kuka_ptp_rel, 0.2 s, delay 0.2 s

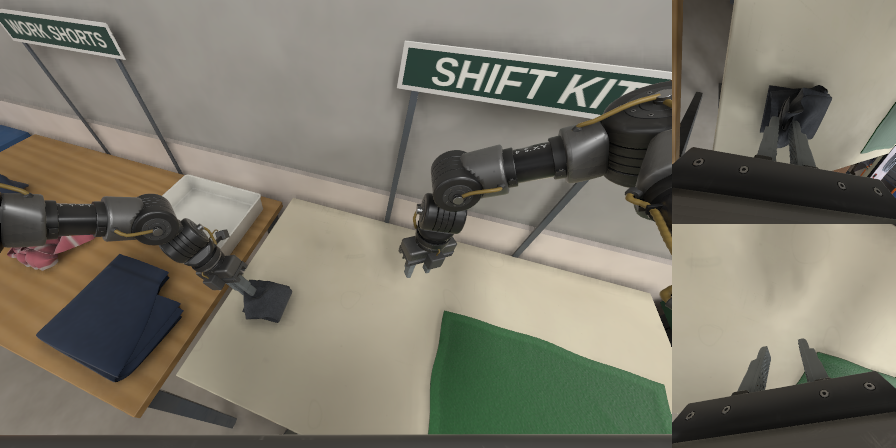R joints 96 24 -124 106 -59 -3 -26, 480 -203 952, 0 0 -100, 26 -97 0, 40. L joints 81 44 -118 99 -39 10 -51, 454 229 893, -11 -45 -88, -21 -86 47, 15. Torso joints 858. Base. Head 0 50. Camera 128 1 1549, 64 0 -77, 0 -100 0

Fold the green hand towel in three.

R: PTP_REL {A1 0.01, A2 0.04, A3 0.00, A4 0.06, A5 0.01, A6 -0.03, A7 0.01}
L: PTP_REL {A1 0.03, A2 0.03, A3 0.01, A4 0.07, A5 -0.03, A6 -0.03, A7 0.02}
L: GRIP(35.5)
